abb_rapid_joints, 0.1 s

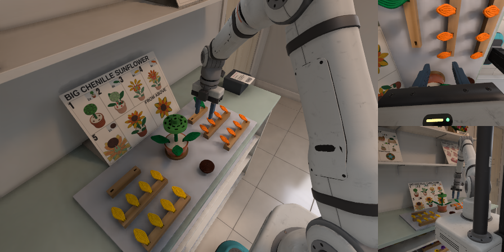R joints 33 41 96 9 50 43, 535 -277 125, -2 15 -99, -99 -14 0, 49. Torso joints 581. Base. Camera 218 222 644, 43 -55 -71, -78 -63 2
MoveAbsJ [32.9,40.9,95.7,8.5,49.6,43.4], vmax, fine, tool0;
g_MoveTo 48.5;
Set_torso [580.8];
Set_base [0.0,0.0,0.0];

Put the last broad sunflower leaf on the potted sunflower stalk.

MoveAbsJ [32.9,45.3,87.4,5.3,55.5,24.9], vmax, fine, tool0;
